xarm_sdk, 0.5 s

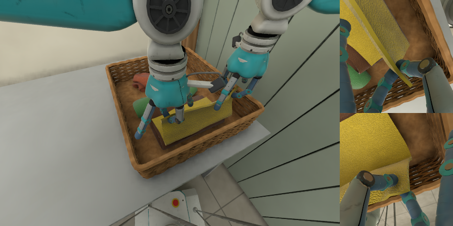R 385 -228 149, -1 -2 -100, -81 -58 2, 0, tips 0 -6 119, 83 0 119, 0 7 120, -75 0 122. L 327 -35 148, -1 0 -100, -87 -49 1, 0, tips 0 8 121, 75 0 122, 0 -4 119, -83 0 119. Base. Head -9 51. Camera 150 -12 390, 62 -9 -78, -15 -99 0
right.set_servo_cartesian([384.8, -228.4, 149.2, 178.8, -0.2, -54.5])
right.set_gripper_position(0)
right.move_thumb(0.0, -6.3, 119.1)
right.move_index(82.6, 0.0, 119.1)
right.move_middle(0.0, 7.1, 120.3)
right.move_ring(-75.2, 0.0, 121.7)
left.set_servo_cartesian([327.3, -34.6, 148.1, 179.5, 0.4, -60.3])
left.set_gripper_position(0)
left.move_thumb(0.0, 8.1, 120.7)
left.move_index(75.5, 0.0, 121.7)
left.move_middle(0.0, -4.0, 118.6)
left.move_ring(-83.2, 0.0, 118.7)
base.move(0.0, 0.0, 0.0)
head.move(-8.6, 51.5)

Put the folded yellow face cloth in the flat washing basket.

right.set_servo_cartesian([405.7, -221.3, 126.1, 175.2, 1.3, -53.6])
right.move_thumb(0.0, 9.7, 107.6)
right.move_index(85.2, 0.0, 116.9)
right.move_middle(0.0, -20.1, 98.1)
right.move_ring(-75.8, 0.0, 121.4)
left.set_servo_cartesian([349.0, -27.9, 124.8, 176.0, 1.3, -60.4])
left.move_thumb(0.0, -10.4, 107.1)
left.move_index(76.4, 0.0, 121.9)
left.move_middle(0.0, 19.8, 98.3)
left.move_ring(-85.6, 0.0, 117.2)
base.move(0.1, 0.0, 0.0)
